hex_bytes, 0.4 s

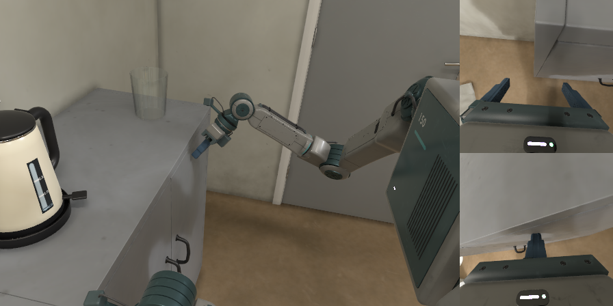R -58 588 958, -61 78 -12, 28 35 89, 0. L -139 626 330, -42 90 8, 19 0 98, 110. Camera 1429, 4 51 86, 100 -8 0

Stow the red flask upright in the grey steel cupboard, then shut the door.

8177EB81B8038167FDFFF7FF8057F8807804806000
